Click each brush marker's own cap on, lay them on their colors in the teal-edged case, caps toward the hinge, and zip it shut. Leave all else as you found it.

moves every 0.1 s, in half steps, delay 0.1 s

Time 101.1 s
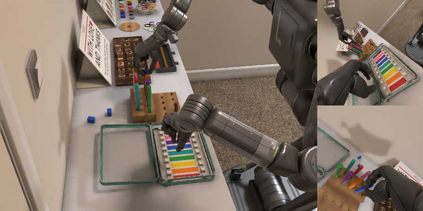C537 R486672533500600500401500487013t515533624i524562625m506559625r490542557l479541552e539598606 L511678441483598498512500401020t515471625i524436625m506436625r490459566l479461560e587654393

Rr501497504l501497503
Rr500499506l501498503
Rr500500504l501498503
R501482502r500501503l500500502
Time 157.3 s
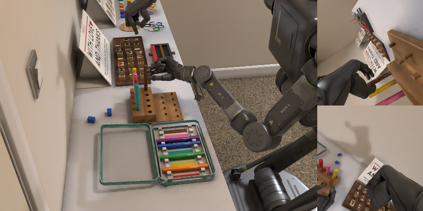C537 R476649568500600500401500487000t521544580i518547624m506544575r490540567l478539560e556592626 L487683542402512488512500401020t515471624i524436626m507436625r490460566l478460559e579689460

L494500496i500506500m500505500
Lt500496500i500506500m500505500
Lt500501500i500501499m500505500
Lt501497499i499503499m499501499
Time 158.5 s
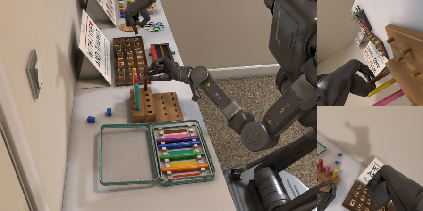C537 R476649568500600500401500487000t521544580i518547624m506544575r490540567l478539560e556592626 L486683542402512488512500401010t515467624i524442626m507442625r490460560l479460554e578688460

hold
Lr500499497l500499498
L501478497
L501450497
L502424499r499499499l500499499
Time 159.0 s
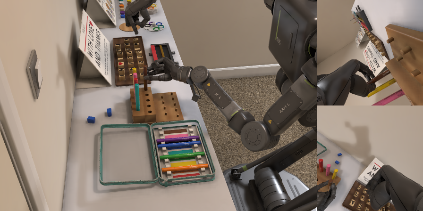C537 R476649568500600500401500487000t521544580i518547624m506544575r490540567l478539560e556592626 L486682542402513488512500401010t515467624i524442626m507442625r491459557l479459552e577688459

L504416498
L508428479504502485500
L516448455510506464500r500498499
L521476437516512449500
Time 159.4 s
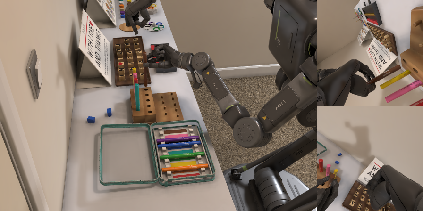C537 R476649568500600500401500487000t521544580i518547624m506544575r490540567l478539560e556592626 L486668540402516488512500401010t515467624i524442626m507442625r490459556l478458551e570683457

L523500432518514443500
L522516430519514441500
L522520430518512439500
L521518431519512438500
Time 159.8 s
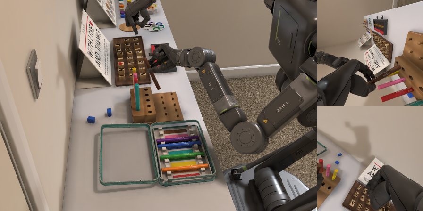C537 R476649568500600500401500487000t521544580i518547624m506544575r490540567l478539560e556592626 L491668528414552500505508400010t515467624i524442626m507442625r490457556l478458551e564676442

L519520432519512438500
L517522428518512439500
L519526427518512439500
L519534423518512439500
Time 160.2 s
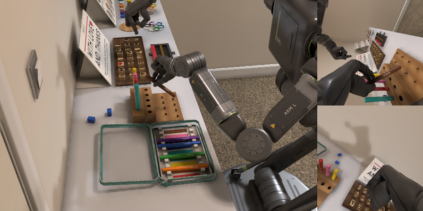C537 R476649568500600500401500487000t521544580i518547624m506544575r490540567l478539560e557592627 L496673515444582515502519402010t514467624i524442626m507442625r490457556l478458551e564669428

L522546419519510441500
L523560421514506449500
L521570426509504458500
L519570438506502466500
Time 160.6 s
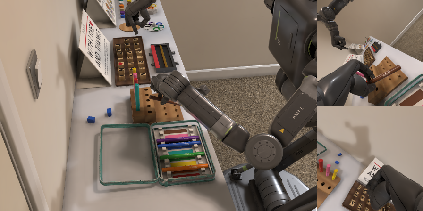C537 R476649568500600500401500487000t521544580i518547624m506544575r490540567l478539560e557592627 L501683500481594528504529404010t514467624i524442626m507442625r490457556l478458551e568668421

L516560450503500474500
L512538470501500484500
L505514487
hold
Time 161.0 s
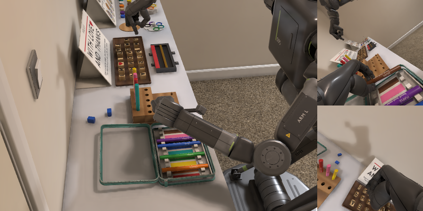C537 R476649568500600500401500487000t521544580i518547624m506544575r490540567l478539560e557592627 L505695489499595531509531405010t514467624i524442626m507442625r490457556l478458551e572670418

hold
hold
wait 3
L501498502
hold
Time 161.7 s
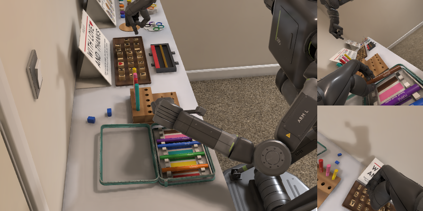C537 R476649568500600500401500487000t521544580i518547624m506544575r490540567l478539560e557592627 L505696489500595531509531405010t514467624i524442626m507442625r490457556l478458551e572670418

hold
hold
L502514499501496497500
L503532501502494495500t501493498i500504499m499502499
L504538500t500498500i500501500m500501500
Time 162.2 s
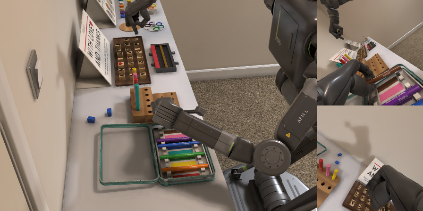C537 R476649568500600500401500487000t521544580i518547624m506544575r490540567l478539560e557592627 L505697489500595531510531405010t514467624i524442626m507442625r490457556l478458551e572671419

L502532499t500501500i500499500m500499500
L502518499500498500500t500501500i499499500
Lt500502500i500498500m500498500
Lt500502500i500497500m500498500
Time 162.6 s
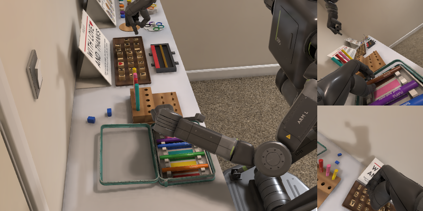C537 R476649568500600500401500487000t521544580i518547624m506544575r490540567l478539560e557592627 L505703490502595532513531406013t514469625i524441626m507441625r490457556l478458551e574673420

Li500498500m500498500
Lt501500500i500498500r500501502l500501503
Lt501499500r500502506
L502496499r500501504l501502506
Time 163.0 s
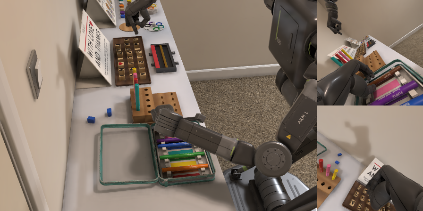C537 R476649568500600500401500487000t521544580i518547624m506544575r490540567l478539560e557592627 L505704490501595532513531406017t514470625i524438626m507438625r490457556l478459552e574673420

L502474499499500503500r500503504
L501444502497500508500m500499500r500502504l500500503
L502430510491496524500t500501500i500498500m500498500l500500502
L506438522485494543500
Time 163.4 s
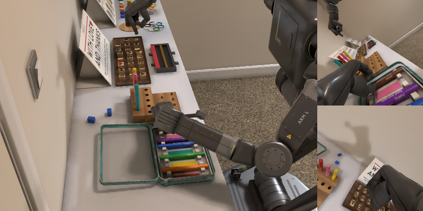C537 R476649568500600500401500487000t521544580i518547624m506544575r490540567l478539560e557592627 L505698490499595531513531406017t515469625i524438626m507438625r490461563l479461558e573672419

L508452527482492555500r500499502
L506462528479490559500l501500501
L506470526479490559500
L504470527480492560500
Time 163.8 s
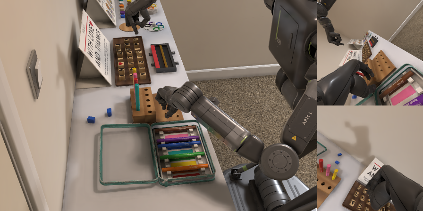C537 R476648568500600500401500487000t521544580i518547624m506544575r490540567l478539560e557592627 L504688494465592518509522403019t515470625i524436626m507436625r490460565l479461559e577671414

L504474527480492560500e526530517
L504474527480492560500
L502476528480490560500
L497476526480490560500
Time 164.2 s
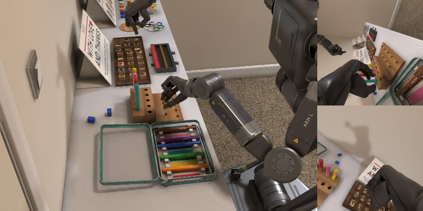C537 R476649568500600500401500487000t521544580i518547624m506544575r490540567l478539560e557592627 L503682499430571503508511401019t515470625i524436626m507436625r490460566l479461559e581676417

L485486529481490562500
L471496531481492562500
L451514532485494553500
L434528529491498542500
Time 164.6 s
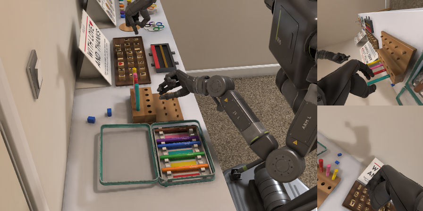C537 R476649568500600500401500487000t521544580i518547624m506544575r490540567l478539560e557592627 L499678505407535490512502401019t515470625i524436626m507436625r490460566l479461559e588685426

L430532520494500529500
L436524510497500517500
L447510500500500509500
L457502494t500497500i500504500m500502500
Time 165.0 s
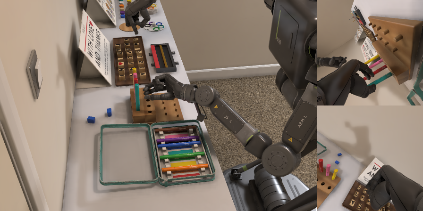C537 R476649568500600500401500487000t521544580i518547624m506544575r490540567l478539560e557592627 L487682510402514488513500401019t515470625i524436626m507436625r490460566l479461559e588689436

L472498491t500493500i500507500m500505500
L487498495i500507500m500505500
Lt500494500i500507500m500505500
Lt500497499i499504499m500501500
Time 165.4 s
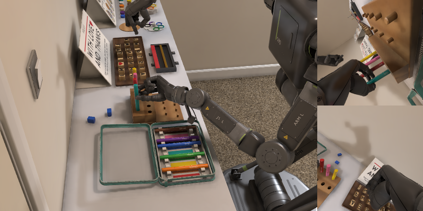C537 R476649568500600500401500487000t521544580i518547624m506544575r490540567l478539560e557592627 L479683509401512488513500401011t515466625i524441626m507440626r490460566l479461559e584688437

Lt501492497i499505498m499502499r500500499l500500499
Lt501487496i498506497m499504498r500500497l500500497
Lt501488496
Lr500500497l501500497
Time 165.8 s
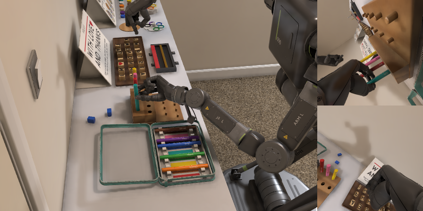C537 R476649568500600500401500487000t521544580i518547624m506544575r490540567l478539560e557592627 L479683509401512488512500401010t515466625i524442626m506441626r490460564l479461558e584688437

Lr500500497
L503496496l500500498
Lr500500497l500500498
hold
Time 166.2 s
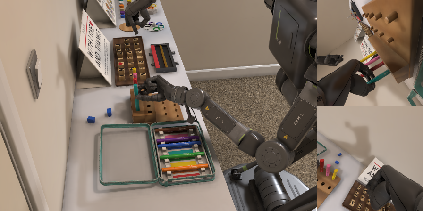C537 R476649568500600500401500487000t521544580i518547624m506544575r490540567l478539560e557592627 L479683509402512488512500401009t514465625i524441626m506441626r490460561l479460555e584688437

L501498497t501490497m500504498r500499497l500499498
hold
hold
L504472498r499499499l500499498
L504444498
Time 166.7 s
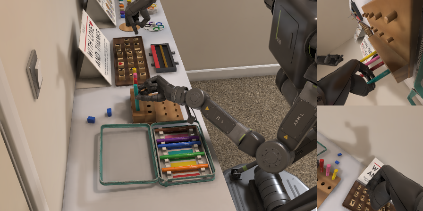C537 R476649568500600500401500487000t521544580i518547624m506544575r490540567l478539560e557592627 L479683509401512488512500401009t514465625i524441626m506441625r490459557l479459552e584688437

L502422499
L504420494500500496500r500498499
L514430478501500479500
L525450459506500462500
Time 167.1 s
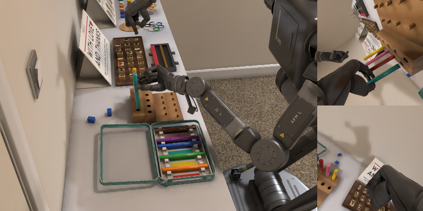C537 R476649568500600500401500487000t521544580i518547624m506544575r490540567l478539560e557592627 L479670509402513488513500401009t514465625i524442626m506441625r490458556l478459551e577683434

L533482447508500447500e471448443
L536504441507500439500e480452448
L536516439508500437500e485452450
L532518441508500437500
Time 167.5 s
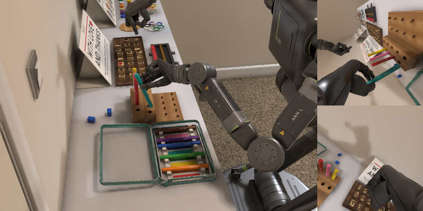C537 R476649568500600500401500487000t521544580i518547624m506544575r490540567l478539560e557592627 L484666501409539489513500401009t514465625i524442626m506441625r490457556l478459551e571672423

L532522441510500436500
L530522442508498437500
L531524439508498437500
L530526437508500437500
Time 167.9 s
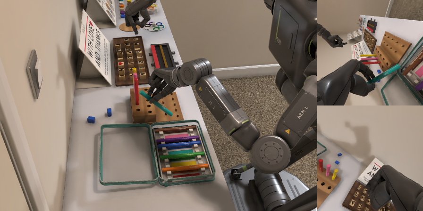C537 R476649568500600500401500487000t521544580i518547624m506544575r490540567l478539560e557592627 L493672488439579492513500401009t514465625i524442626m506441625r490457556l478459551e569663414

L533536434509500438500
L535548433510500440500
L537562434507500448500
L534570440505500460500
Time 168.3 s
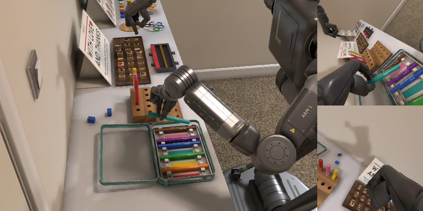C537 R476649568500600500401500487000t521544580i518547624m506544575r490540567l478539560e557592627 L501681475478597497512500401009t514465625i524442626m506441625r490457556l478459551e570660410

L531568448503498470500
L523556460503498479500
L516532477501500488500
hold
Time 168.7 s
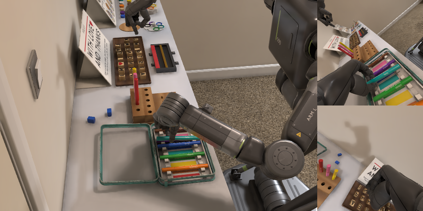C537 R476649568500600500401500487000t521544580i518547624m506544575r490540567l478539560e557592627 L508694464501600501513500401009t514465625i524442626m506441625r490457556l478459551e575662407

hold
hold
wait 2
L501500502
hold
